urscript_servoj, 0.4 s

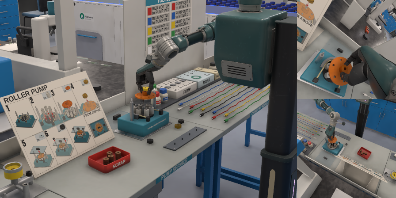R joints 78 45 -96 115 39 -72 81, 534 -92 171, -1 -1 -100, 100 -2 -1, 11, tips 15 29 124, 15 63 125, 7 45 63, -10 43 56, -22 42 50. Torso joints 786. Base. Camera -528 1342 768, 55 -76 -33, -81 -59 0
servoj([1.3554, 0.7884, -1.6832, 1.9986, 0.6748, -1.2531, 1.4190])
rq_move(227)
set_thumb([0.015, 0.029, 0.124])
set_index([0.015, 0.063, 0.125])
set_middle([0.007, 0.045, 0.063])
set_ring([-0.010, 0.043, 0.056])
set_little([-0.022, 0.042, 0.050])
set_torso([0.786])
set_base([0.000, 0.000, 0.0000])

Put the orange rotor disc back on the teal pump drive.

servoj([1.3483, 0.7755, -1.6782, 1.9549, 0.6731, -1.2285, 1.4001])
rq_move(255)
set_thumb([0.016, 0.043, 0.120])
set_index([0.017, 0.050, 0.121])
set_middle([0.006, 0.045, 0.063])
set_little([-0.021, 0.042, 0.050])
set_base([0.000, 0.000, -0.0001])
